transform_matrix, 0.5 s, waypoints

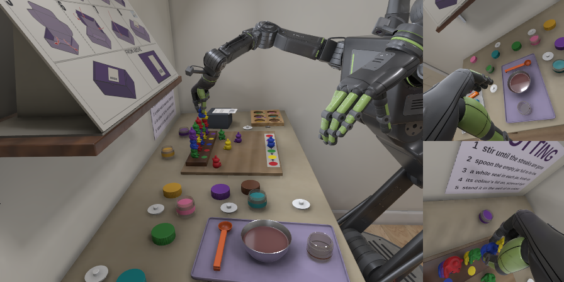R 609 -272 156, 1 3 -100, 44 -90 -2, 8, tips 15 31 125, 15 63 126, 6 45 65, -10 41 58, -21 41 53. L 398 400 273, 0 0 -100, -100 0 0, 96, tips 15 12 123, 21 -106 124, 4 -106 125, -13 -107 122, -28 -104 102. Base. Camera 714 834 458, -12 -92 -37, -99 15 -6
right matrix: 0.897 0.442 0.006 0.609 0.442 -0.897 0.026 -0.272 0.017 -0.020 -1.000 0.156; gripper: 0.008; thumb: 0.015 0.031 0.125; index: 0.015 0.063 0.126; middle: 0.006 0.045 0.065; ring: -0.010 0.041 0.058; little: -0.021 0.041 0.053
left matrix: 0.000 -1.000 -0.002 0.398 -1.000 0.000 -0.001 0.400 0.001 0.002 -1.000 0.273; gripper: 0.096; thumb: 0.015 0.012 0.123; index: 0.021 -0.106 0.124; middle: 0.004 -0.106 0.125; ring: -0.013 -0.107 0.122; little: -0.028 -0.104 0.102
base: 0.000 0.000 0.000

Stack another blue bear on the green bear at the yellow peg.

right matrix: 0.928 0.374 0.006 0.611 0.373 -0.927 0.025 -0.274 0.015 -0.021 -1.000 0.148; gripper: 0.000; thumb: 0.015 0.039 0.123; index: 0.017 0.055 0.124; little: -0.021 0.040 0.053
left matrix: 0.000 -1.000 -0.001 0.397 -1.000 0.000 -0.001 0.400 0.001 0.001 -1.000 0.273
